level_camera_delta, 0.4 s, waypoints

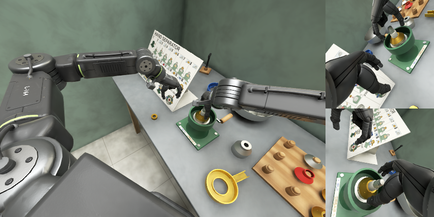R 171 414 335, 2 100 -1, 10 1 100, 65, tips 13 0 104, 21 78 105, 5 78 105, -8 35 50, -18 34 45. L 35 415 411, 0 100 0, -98 0 -21, 46, tips 12 -10 105, 20 -68 105, 5 -69 105, -8 -34 55, -18 -33 50. Base. Head 28 50. Camera 1337, 0 77 63, 100 0 0

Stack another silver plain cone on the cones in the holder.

R534451487500500500504t500498500i499502500m500502500r500500503l501498503 L500500500500500500500t500500500i500500500l500500500 B500500500
